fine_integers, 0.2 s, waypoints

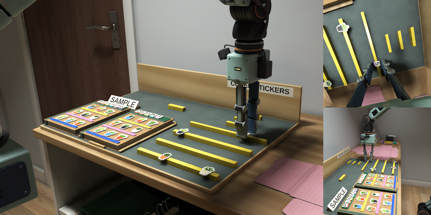R 621 -113 48, -1 1 -100, 99 10 -1, 32. Camera -84 -603 400, 63 71 -33, 73 -68 -6
62100,-11259,4775,-20978,-23248,11,3248

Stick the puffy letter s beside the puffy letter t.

62135,-11221,3990,-21030,-23244,-30,3165
